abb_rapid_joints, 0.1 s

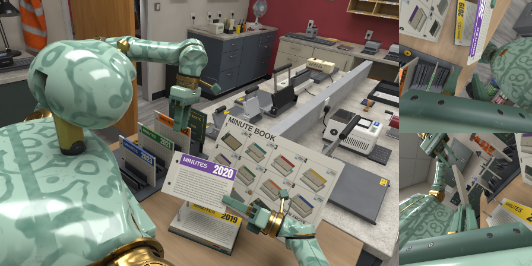R joints 72 36 -90 81 -29 83 -90, 421 -28 166, -42 90 9, 63 36 -69, 6. L joints 128 44 -104 103 -90 117 -45, 398 186 304, -22 -12 -97, -87 -42 25, 32. Torso joints 368. Base. Camera -22 -406 715, 55 66 -51, 79 -60 8
T_ROB_R: MoveAbsJ [71.9,35.7,-90.3,80.9,-28.7,82.6,-90.1], vmax, fine, tool0;
T_ROB_R: g_MoveTo 6.3;
T_ROB_L: MoveAbsJ [128.1,43.7,-103.8,102.8,-90.0,116.6,-45.0], vmax, fine, tool0;
T_ROB_L: g_MoveTo 31.6;
Set_torso [367.8];
Set_base [0.0,0.0,0.0];

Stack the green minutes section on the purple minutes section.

T_ROB_R: MoveAbsJ [73.3,36.5,-93.7,79.7,-27.2,82.3,-78.5], vmax, fine, tool0;
T_ROB_R: g_MoveTo 0.0;
T_ROB_L: MoveAbsJ [130.5,50.4,-107.9,105.3,-96.0,117.8,-54.9], vmax, fine, tool0;
Set_base [-0.1,0.0,0.0];
